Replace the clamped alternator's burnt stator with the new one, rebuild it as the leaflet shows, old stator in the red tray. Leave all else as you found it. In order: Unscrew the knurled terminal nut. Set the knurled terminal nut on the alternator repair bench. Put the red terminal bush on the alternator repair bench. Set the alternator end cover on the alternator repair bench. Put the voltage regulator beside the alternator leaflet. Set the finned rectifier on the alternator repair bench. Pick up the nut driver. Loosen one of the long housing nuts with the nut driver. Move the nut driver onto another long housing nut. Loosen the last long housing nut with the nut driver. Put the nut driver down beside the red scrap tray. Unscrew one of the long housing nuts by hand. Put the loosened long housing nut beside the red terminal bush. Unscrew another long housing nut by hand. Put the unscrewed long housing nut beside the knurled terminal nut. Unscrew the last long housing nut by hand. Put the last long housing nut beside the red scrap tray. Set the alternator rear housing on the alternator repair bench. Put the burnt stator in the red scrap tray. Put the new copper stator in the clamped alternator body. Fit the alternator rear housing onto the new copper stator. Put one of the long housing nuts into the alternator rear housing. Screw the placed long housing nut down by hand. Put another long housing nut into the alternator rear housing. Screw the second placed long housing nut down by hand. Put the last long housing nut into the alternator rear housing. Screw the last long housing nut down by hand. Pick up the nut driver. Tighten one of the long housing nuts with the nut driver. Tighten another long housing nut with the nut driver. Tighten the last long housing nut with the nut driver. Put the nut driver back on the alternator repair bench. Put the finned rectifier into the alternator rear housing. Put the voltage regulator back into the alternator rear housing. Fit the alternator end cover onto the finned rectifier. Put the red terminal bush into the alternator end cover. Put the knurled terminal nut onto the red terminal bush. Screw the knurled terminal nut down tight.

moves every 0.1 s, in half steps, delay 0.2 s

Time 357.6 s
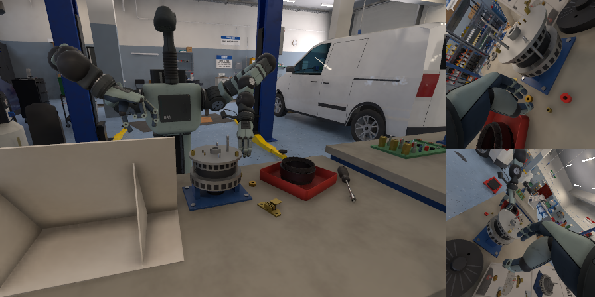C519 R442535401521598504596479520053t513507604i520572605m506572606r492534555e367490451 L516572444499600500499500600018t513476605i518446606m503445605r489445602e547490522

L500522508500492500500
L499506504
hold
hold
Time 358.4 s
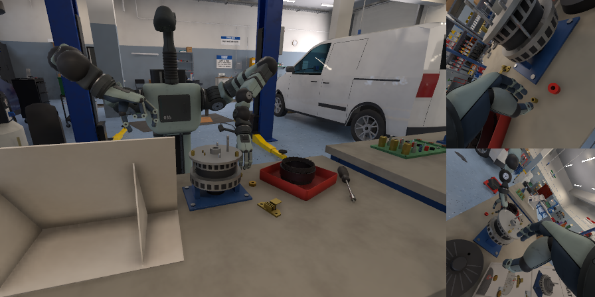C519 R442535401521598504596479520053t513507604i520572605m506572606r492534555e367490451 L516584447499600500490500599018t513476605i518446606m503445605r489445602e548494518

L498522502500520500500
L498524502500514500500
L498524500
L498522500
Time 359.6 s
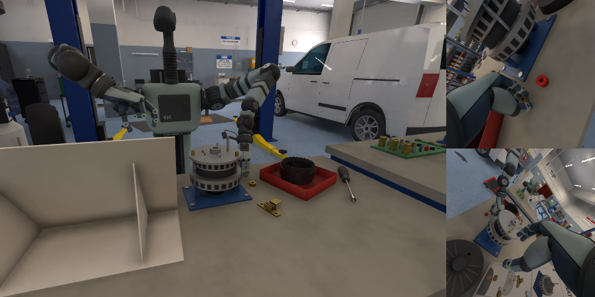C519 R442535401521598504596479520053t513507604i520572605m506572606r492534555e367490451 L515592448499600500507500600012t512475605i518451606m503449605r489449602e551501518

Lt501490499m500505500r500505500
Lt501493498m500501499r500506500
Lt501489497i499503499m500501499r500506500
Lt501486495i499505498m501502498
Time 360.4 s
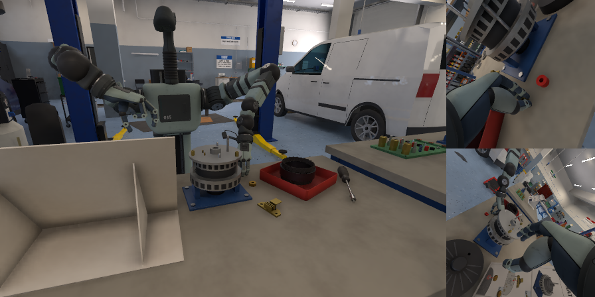C519 R442535401521598504596479520053t513507604i520572605m506572606r492534555e367490451 L516592447499600501507499600002t512470605i518457605m504454605r489461602e551501518

hold
L500496502
L500480502
L496458499498494500500e496482509
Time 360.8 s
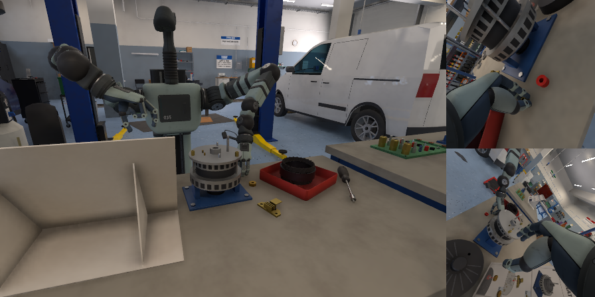C519 R442535401521598504596479520053t513507604i520572605m506572606r492534555e367490451 L516592447499600501507499600002t512470605i519458605m503454605r489461602e551501518

L491442496498484500500
L487436495500474500500
L482434491502468500500
L481436488500464500500
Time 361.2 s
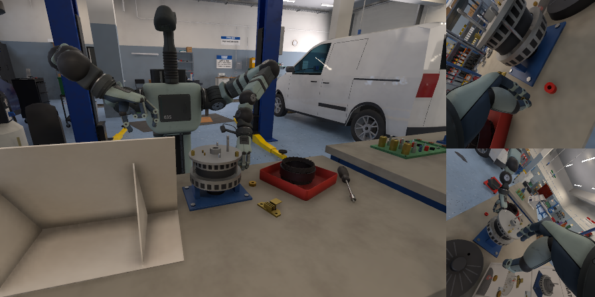C519 R442535401521598504596479520053t513507604i520572605m506572606r492534555e367490451 L515583447499600500499500600001t512470605i519458605m503454605r489461602e550497519

L481436488500462500500
L482436490502462500500
L483436489500464500500
L481438488500464500500
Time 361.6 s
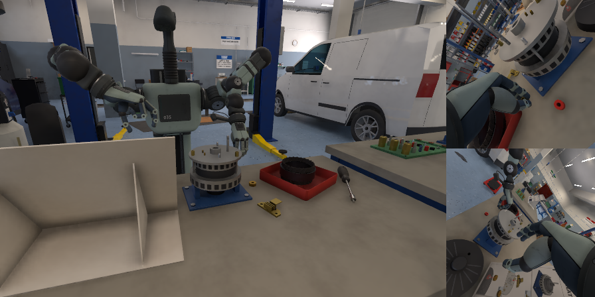C519 R442535401521598504596479520053t513507604i520572605m506572606r492534555e367490451 L512571444499600500477500597001t512470605i519458605m503454605r489461602e539484516

L481440488500464500500
L479444486500464500500
L478446484500464500500
L476452481502464500500
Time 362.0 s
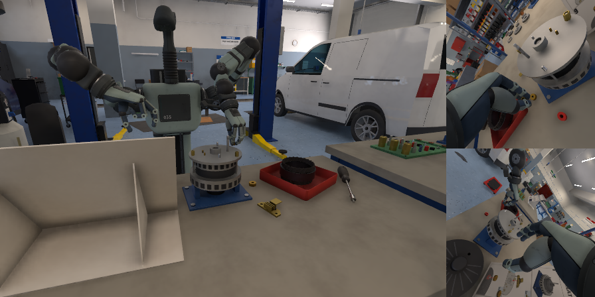C519 R442535401521598504596479520053t513507604i520572605m506572606r492534555e367490451 L508558441499600500452500588001t512470605i519458605m503454605r489461602e526474513

L471458479502462500500e434492465
L467470476500464500500
L461486471500466500500
L464496473500472500500
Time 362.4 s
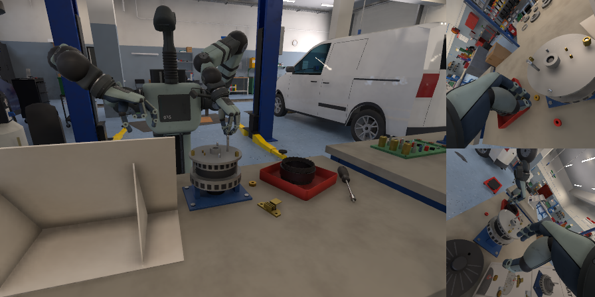C519 R442535401521598504596479520053t513507604i520572605m506572606r492534555e367490451 L502547436499600500428499569001t512470605i519458605m503454605r489461602e512470508

L471498479500480500500
L483498489500488498500e460504482
L493500497e476500493
hold
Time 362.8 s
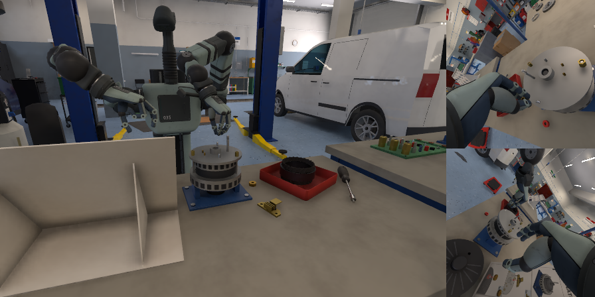C519 R442535401521598504596479520053t513507604i520572605m506572606r492534555e367490451 L495546431499600501416499555001t512470605i519458605m503454605r489461602e499471500

hold
hold
hold
hold
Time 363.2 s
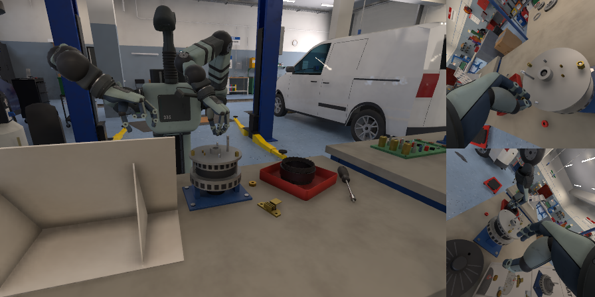C519 R442535401521598504596479520053t513507604i520572605m506572606r492534555e367490451 L494547430500600500416500554001t512470605i519458605m503454605r489461602e496471500

L500512502
L500526502
L502530500
L502526500
L500520502
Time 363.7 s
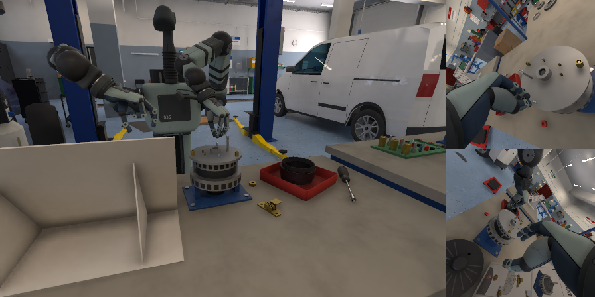C519 R442535401521598504596479520053t513507604i520572605m506572606r492534555e367490451 L494549430500600500416500554001t512470605i519458605m503454605r489461602e496472498

L501516504
hold
Lt502489496m500503499
hold
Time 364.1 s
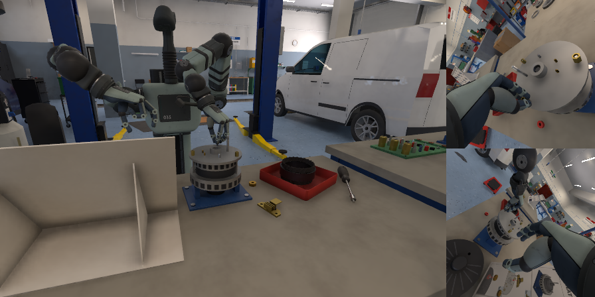C519 R442535401521598504596479520053t513507604i520572605m506572606r492534555e367490451 L494554430500600500416500554001t512470605i519458605m503454605r489461602e497474496

hold
L502500502500540502500t502485495i498507497m501504498
L502500502500582500500t502483494i498508497
L503498504498602500500
L503498504498604500500
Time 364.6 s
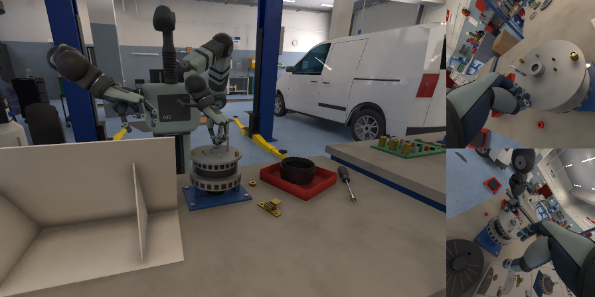C519 R442535401521598504596479520053t513507604i520572605m506572606r492534555e367490451 L494554430500600501422499562001t512470605i518458605m503454605r489461602e500473498

L505498503498604500500t501483494m500505498
L504498501498596500500t500487496i500507497m500504498e601538536
L504498501498562500500t500496499i500502499m500501500
Lt499500500i500499500m500499500
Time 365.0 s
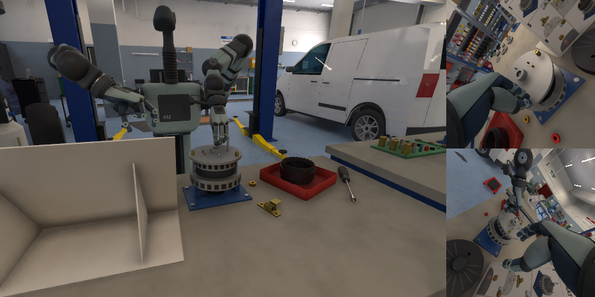C519 R442535401521598504596479520053t513507604i520572605m506572606r492534555e367490451 L494554430500600501484499599001t513469605i517457606m503454605r489461602e521474508

Lt499500500m500498500r500499500
Lt499500500i499499500r500498500
Lt499500499m500498500
Lt499502499i500497500m500496500r500496500
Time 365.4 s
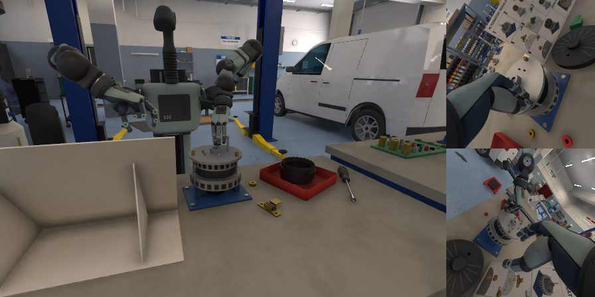C519 R442535401521598504596479520053t513507604i520572605m506572606r492534555e367490451 L494554430499600500511500599005t514472605i518455606m503453605r489461602e529477511

Lt499505499i500491499m500493500r500492500
Lt499508498i500486498m500492500r500486500
Lt499506499i500489499m500495500r500489500
Lt500502500i500496500r500491500
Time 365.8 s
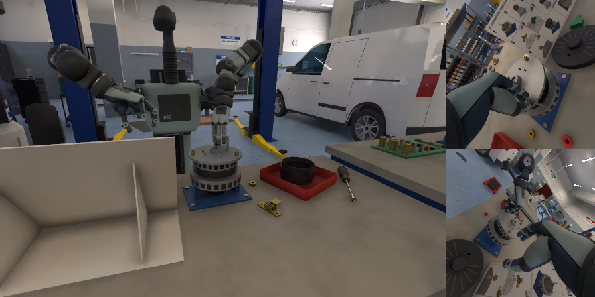C519 R442535401521598504596479520053t513507604i520572605m506572606r492534555e367490451 L494554430499600500511500599009t513473605i517453606m503450605r489458602e529477511

Lt500499501i500501501r500496500
L500498502500494500500
L500500502500460500500
L498500502500422500500t500499500
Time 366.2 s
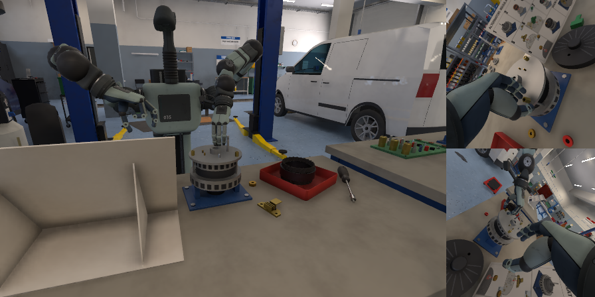C519 R442535401521598504596479520053t513507604i520572605m506572606r492534555e367490451 L494554430499600500511500599023t513479604i517442605m503444605r489444602e529477511

L496500503500400500500
L496498501500402500500t500498500i500502500m500501500r500501500
L498496502500438500500t500495499i500503499
L500496508500476500500t500499500i500501500
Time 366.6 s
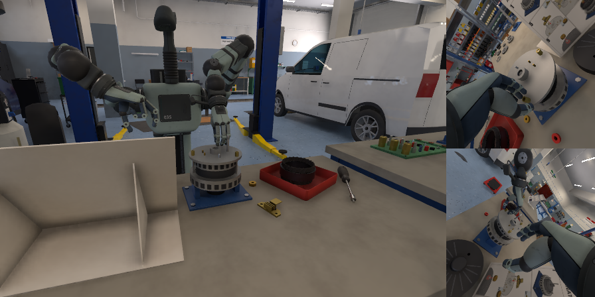C519 R442535401521598504596479520053t513507604i520572605m506572606r492534555e367490451 L494555430499600500465499594021t513478605i517444605m503444605r489443602e516473506

L497496517r500501500
L490498520
L477498507
L467500490i500502500
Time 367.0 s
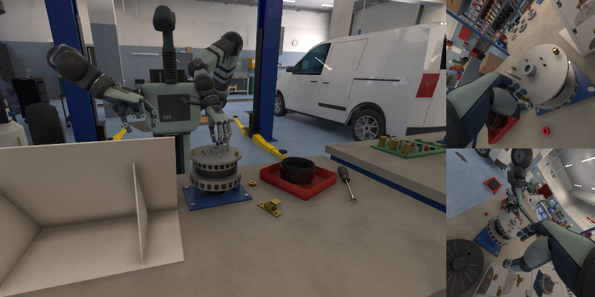C519 R442535401521598504596479520053t513507604i520572605m506572606r492534555e367490451 L494554431499600500440499580018t513475604i517445605m503445605r489444602e507471503

L463500479
L469500478m501506499
L506498480m501505499
L545500489m500501500r501505499
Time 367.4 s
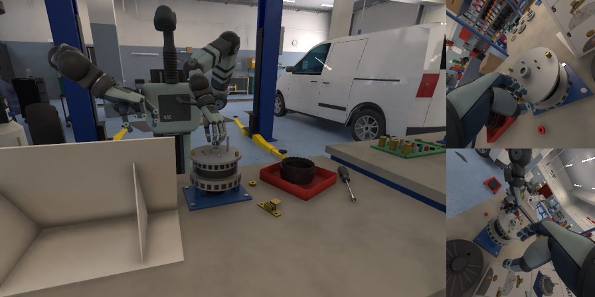C519 R442535401521598504596479520053t513507604i520572605m506572606r492534555e367490451 L489554430500600500440500580020t513476605i517445606m503441606r489443603e503471501

L556500503
L544500515r500501500
L531498522r500499500
L526498525r500499500
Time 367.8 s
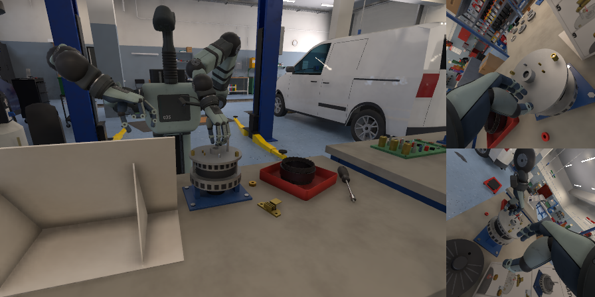C519 R442535401521598504596479520053t513507604i520572605m506572606r492534555e366490451 L494554427499600500440499580018t513476605i517446606m503446605r489445602e506472501

L509500535t494495499e515498513
L483500538e502494510
L467498519t499499500e485496497
L464498493
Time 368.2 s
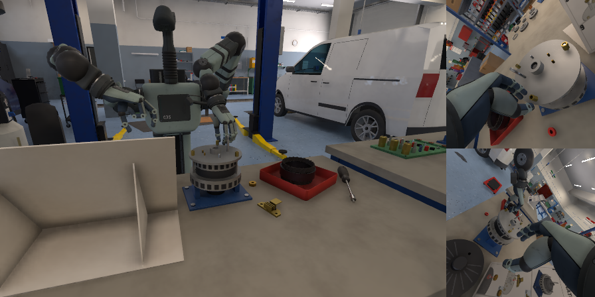C519 R442535401521598504596479520053t513507604i520572605m506572606r492534555e367490451 L498554431499600500440500580020t514478605i517446606m503445605r489445602e511471505

L465500479
L458500474
L461500477i501506498
L467498478i501502499
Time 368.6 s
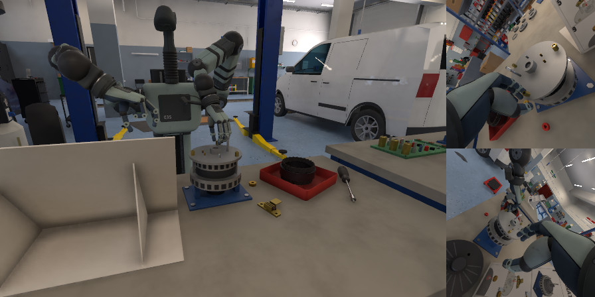C519 R443535401521598504596479520053t513507604i520572605m506572606r492534555e367490451 L494554434500600500440500580020t512476605i516441606m503445605r489445602e506471503

L507498482t501500500m501504499
L547498488i500499501m501501500r501505499
L558498502
L542500516r500501500
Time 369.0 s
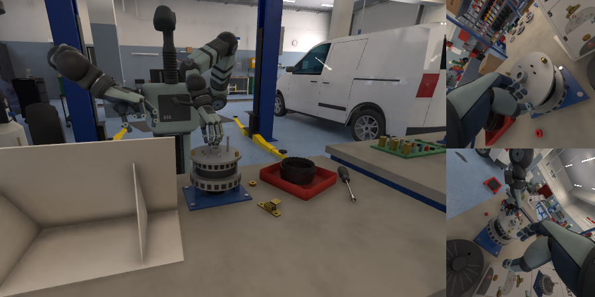C519 R442535401521598504596479520053t513507604i520572605m506572606r492534555e367490451 L488554428500600500440499580018t512476605i518446605m503445605r489443603e502472500

L529500523
L526500525t495498500
L509500535t494496499
L485498538t496497499
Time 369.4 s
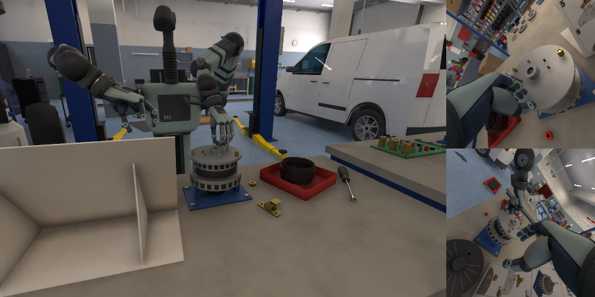C519 R442535401521598504596479520053t513507604i520572605m506572606r492534555e366490451 L496554429499600500441499580021t518479605i518445606m504445606r489445602e509472503

L469498519t499499500
L464498495
L465500479t501500500
L458500474i501503499
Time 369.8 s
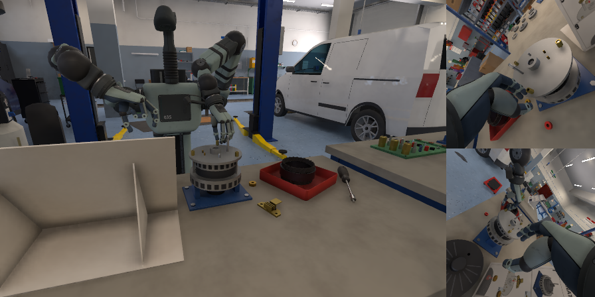C519 R442535401521598504596479520053t513507604i520572605m506572606r492534555e367490451 L495554435499600500440500580018t512476605i518445606m504445606r489445602e509470505

L460500475
L459498480
L473498487m500503499
hold
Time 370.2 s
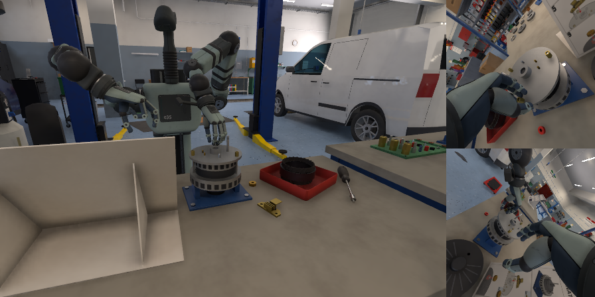C519 R443535401521598504596479520053t513507604i520572605m506572606r492534555e367490451 L490554431499600500440500580020t512475605i518445606m503441607r489445602e503471501

Lr501503499
Li500499500r500501499
hold
Lr500499500
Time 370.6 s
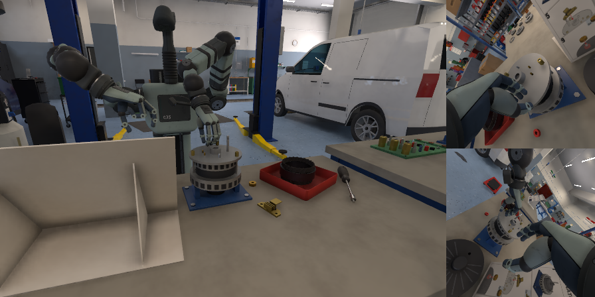C519 R442535401521598504596479520053t513507604i520572605m506572606r492534555e366490451 L485554428500600500440499580017t512475605i518446605m504445605r489445602e500472499

L503498504
hold
hold
L502500502
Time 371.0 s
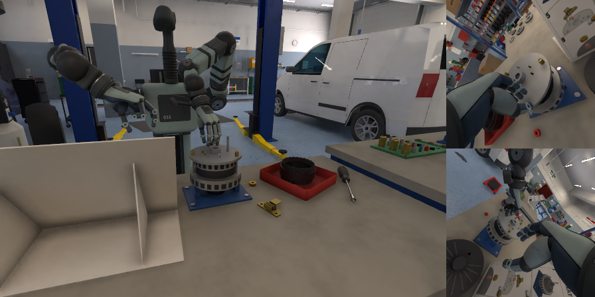C519 R442535401521598504596479520053t513507604i520572605m506572606r492534555e367490451 L485554428499600500440499580017t512475605i518445605m504446605r489445602e500472500

hold
hold
L534498497
L562498495
L562500504e544508507
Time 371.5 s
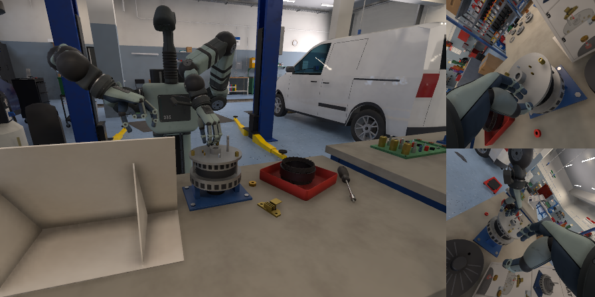C519 R442535401521598504596479520053t513507604i520572605m506572606r492534555e367490451 L486554428499600500440499580018t512475605i518445605m504446605r490445602e500472500

L540500516
L529500523
L528498527t494497499
L511498534
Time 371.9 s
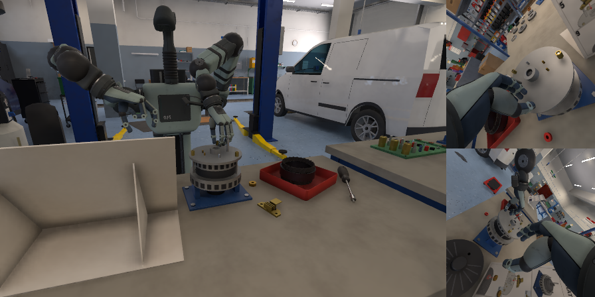C519 R442535401521598504596479520053t513507604i520572605m506572606r492534555e367490451 L496554428499600500441499580021t517479605i518445605m504446605r490445602e508472502

L483500538t497496499
L467500519t500499500
L464498493t501500500
L465498479
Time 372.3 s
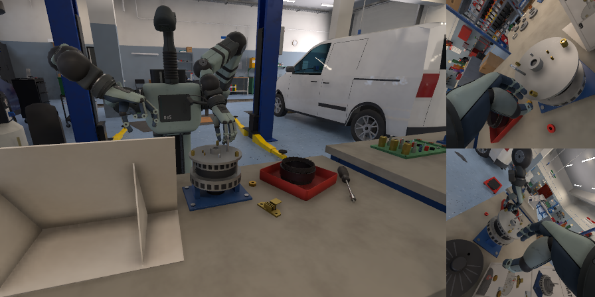C519 R443535401521598504596479520053t513507604i520572605m506572606r492534555e367490451 L497554434499600500440499580018t512476604i518445605m504446605r490445602e510471506

L460498475i500503500
L463498477i500505499
L467498478i500502500
L507498482m500503499
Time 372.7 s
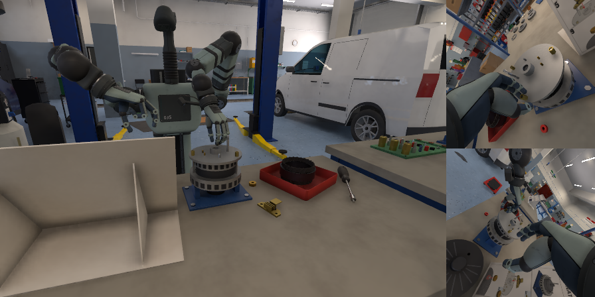C519 R442535401521598504596479520053t513507604i520572605m506572606r492534555e367490451 L492554432500600500440500580020t512476604i518443606m503444606r490445602e504471502

L547500488i500499500r501504499
L558500502
L544500515
L531498522
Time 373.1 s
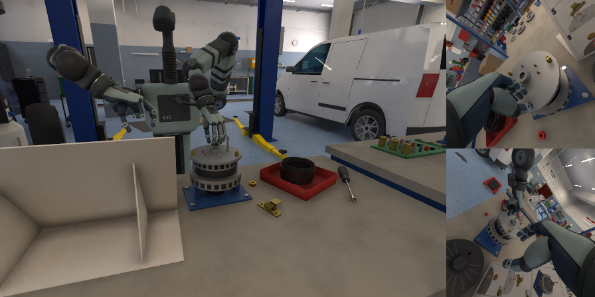C519 R442535401521598504596479520053t513507604i520572605m506572606r492534555e366490451 L491554427500600500440499580017t513476604i518446606m503446605r490444602e504472500

L528500527
L512500538t494497500
L488498539t494495499
L469498519t498499500
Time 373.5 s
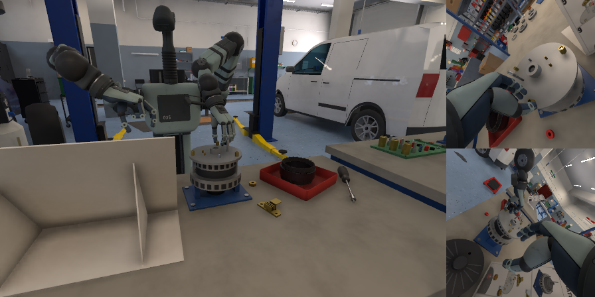C519 R441535401521598504596478520053t513507604i520572605m506572606r492534555e366490451 L498554430499600500440499580022t516480605i518445605m503446605r490445602e509472504

L462498494e477506478
L463500479t501500500
L460500474t501500500i501503500
L463500477i501506499
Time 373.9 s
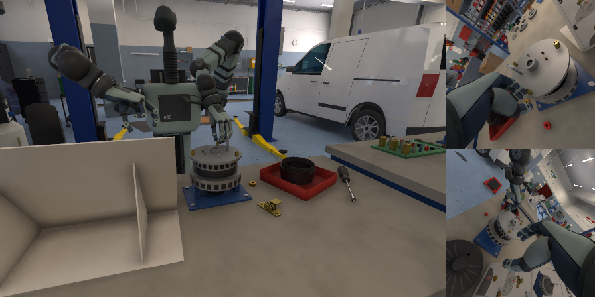C519 R442535401521598504596479520053t513507604i520572605m506572606r492534555e367490451 L494554434500600500440500580019t512476605i517443606m503446605r490445602e508470505

L467498478i500502500
L507498482r500501500
L547498488r500504499
L558500502
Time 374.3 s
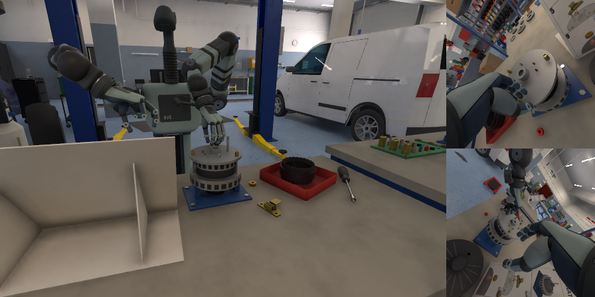C519 R442535401521598504596479520053t513507604i520572605m506572606r492534555e367490451 L488554429499600500440500580018t512476604i518446605m503445605r489442603e502472500

L544500515
L531498522
L528500527r500499500
L512500536t494497499
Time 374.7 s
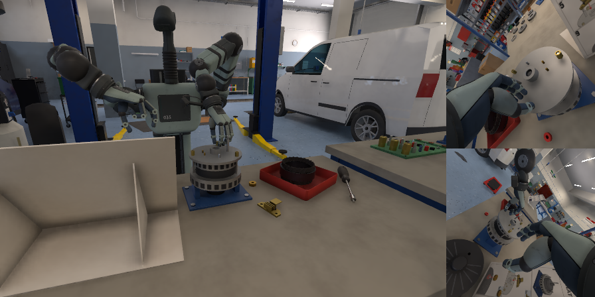C519 R442535401521598504596479520053t513507604i520572605m506572606r492534555e366490451 L495554428499600500441499580019t517478605i518446606m503446605r489445602e507472502

L486498540t495495499
L468498521t498498500
L464498493t499500500
L465500479
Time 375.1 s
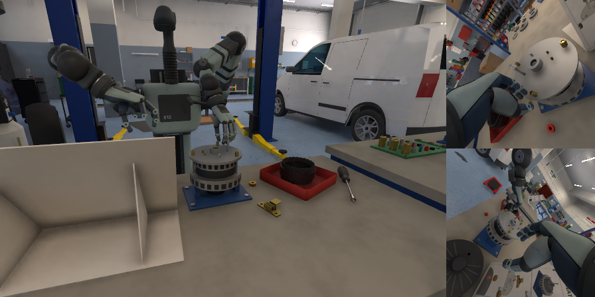C519 R443535401521598504596479520053t513507604i520572605m506572606r492534555e367490451 L497554434499600500440499580018t513476604i518446606m503446605r489445602e510470506

L460500474
L461500477t501500500i501505499
L467498478
L509498482
